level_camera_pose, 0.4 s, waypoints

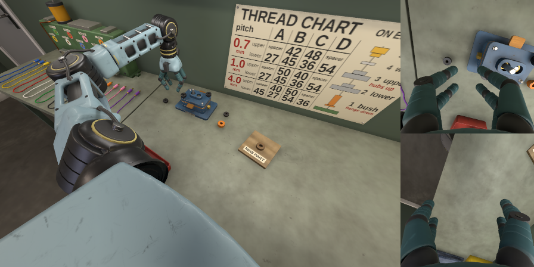R 407 245 -36, -1 100 -1, -4 1 100, 112, tips 19 -66 131, 19 66 131, -19 66 131, -19 -66 131. L -117 402 576, 0 100 -1, 97 0 -26, 33, tips 19 25 131, 19 -24 131, -19 -24 131, -19 25 131. Base. Head 47 52. Camera 515, 0 79 61, 100 0 0
R602561241499600499496501600112t500500500i500500500m500500500r500500500 L471601394500600499597500474033t500500500i500500500m500500500r500500500 B500500500 E500500

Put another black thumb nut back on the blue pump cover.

L465603398500600500571500571033t500499499r500499500
